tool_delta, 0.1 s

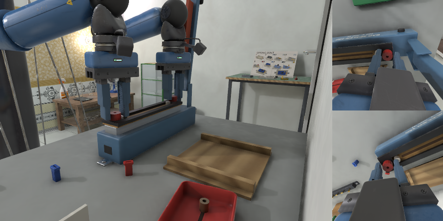R -108 118 436, -1 100 0, 78 0 62, 32. L 22 116 626, 0 100 0, 78 0 62, 31. Base. Camera 224, 0 25 97, 100 -1 0

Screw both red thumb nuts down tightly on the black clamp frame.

R501499500500500504489 L500500500500500505489 B500500500
